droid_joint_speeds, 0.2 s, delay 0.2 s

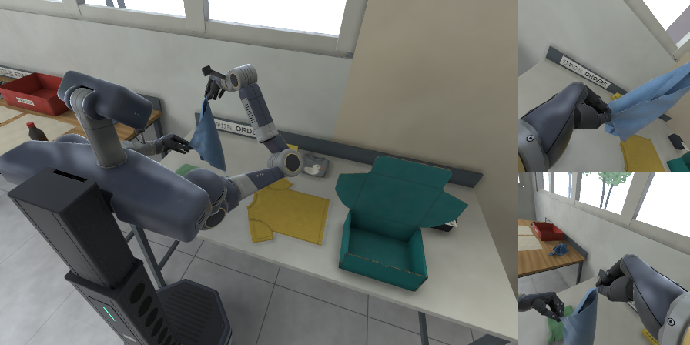R joints 30 94 -39 87 88 -80 31, 498 -18 471, 3 52 -85, 79 51 34, 0, tips 14 43 125, 22 50 126, 4 48 126, -12 47 121, -28 49 110. L joints 84 35 -91 130 47 -44 76, 450 78 244, 27 -92 -28, -96 -28 0, 0, tips 15 -41 125, 22 -51 126, 4 -50 126, -12 -47 122, -28 -49 109. Torso joints 545. Base. Camera -334 -491 923, 72 22 -66, 33 -94 4

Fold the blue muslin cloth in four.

[0.03, 0.02, -0.06, 0.11, -0.10, -0.02, 0.22, 1.00, 0.000, 0.000, 0.000, 0.000, 0.000, 0.000, 0.000, 0.000, 0.000, 0.000, 0.000, 0.000, 0.000, 0.000, 0.000, -0.07, 0.43, 0.33, -0.09, 0.55, -0.06, -0.20, 0.99, 0.000, 0.000, 0.000, 0.000, 0.000, 0.000, 0.000, 0.000, 0.000, 0.000, 0.000, 0.000, 0.000, 0.000, 0.000, 0.000, 0.000, 0.000, 0.00]
